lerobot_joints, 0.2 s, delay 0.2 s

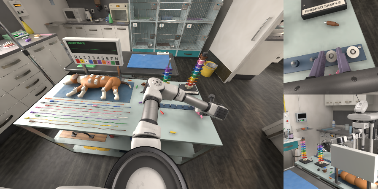R joints -3 90 106 105 138 89 -110, 716 -360 29, 71 1 -71, 1 -100 0, 26. Torso joints 635. Base. Camera 250 8 607, 69 7 -72, 10 -100 0
{"j1.pos": -2.7, "j2.pos": 89.9, "j3.pos": 105.9, "j4.pos": 104.9, "j5.pos": 137.6, "j6.pos": 88.6, "j7.pos": -110.2, "grip.pos": 23, "t1.pos": 635.2, "forward.pos": 0.0, "left.pos": 0.0, "turn_left.pos": 0.0}

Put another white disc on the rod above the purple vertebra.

{"j1.pos": -4.3, "j2.pos": 93.0, "j3.pos": 102.0, "j4.pos": 107.0, "j5.pos": 134.0, "j6.pos": 90.4, "j7.pos": -108.0, "grip.pos": 0, "t1.pos": 635.3, "forward.pos": 0.2, "left.pos": -0.2, "turn_left.pos": 0.0}
